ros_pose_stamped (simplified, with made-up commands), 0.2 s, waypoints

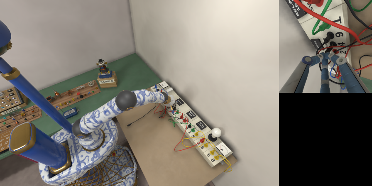R 703 -2 121, 54 20 -82, -61 76 -22, 0, tips 0 -7 148, 4 2 148, -8 2 149. Base. Camera 235 -506 1052, 24 60 -76, 88 -47 -10
pose: {position: {x: 0.7034, y: -0.0019, z: 0.1207}, orientation: {x: -0.343, y: 0.889, z: -0.006, w: 0.302}}
gripper: {position: 0.0000}
thumb: {thumb_x: 0.0000, thumb_y: -0.0070, thumb_z: 0.1478}
index: {index_x: 0.0044, index_y: 0.0019, index_z: 0.1479}
middle: {middle_x: -0.0077, middle_y: 0.0023, middle_z: 0.1486}
base: {forward: 0.0000, left: 0.0000, turn_left: 0.000}

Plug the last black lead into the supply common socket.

pose: {position: {x: 0.7026, y: -0.0018, z: 0.1191}, orientation: {x: -0.344, y: 0.890, z: -0.006, w: 0.299}}
thumb: {thumb_x: 0.0000, thumb_y: 0.0016, thumb_z: 0.1433}
index: {index_x: -0.0061, index_y: -0.0038, index_z: 0.1413}
middle: {middle_x: 0.0058, middle_y: -0.0037, middle_z: 0.1406}
